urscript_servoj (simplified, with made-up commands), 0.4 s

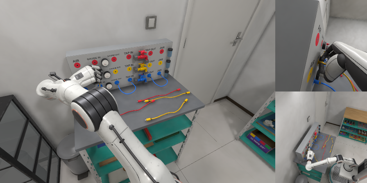R joints -28 43 70 -120 117 98, 776 69 136, 48 -61 -63, -7 -74 66, 0, tips 23 55 153, 26 82 156, 9 64 89, -15 61 79, -32 60 72. Torso joints 358. Base. Head -23 38. Camera 19 123 586, 72 -31 -62, -40 -92 0
servoj([-0.4974, 0.7530, 1.2172, -2.1018, 2.0442, 1.7144])
rq_move(255)
set_thumb([0.023, 0.055, 0.153])
set_index([0.026, 0.082, 0.156])
set_middle([0.009, 0.064, 0.089])
set_ring([-0.015, 0.061, 0.079])
set_little([-0.032, 0.060, 0.072])
set_torso([0.358])
set_base([0.000, 0.000, 0.0000])
set_head([-0.4095, 0.6718])

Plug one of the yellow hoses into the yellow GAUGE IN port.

servoj([-0.4910, 0.7345, 1.2372, -2.0761, 1.9818, 1.7053])
set_thumb([0.028, 0.078, 0.140])
set_index([0.031, 0.058, 0.141])
set_little([-0.031, 0.059, 0.072])
set_base([0.000, 0.000, 0.0002])
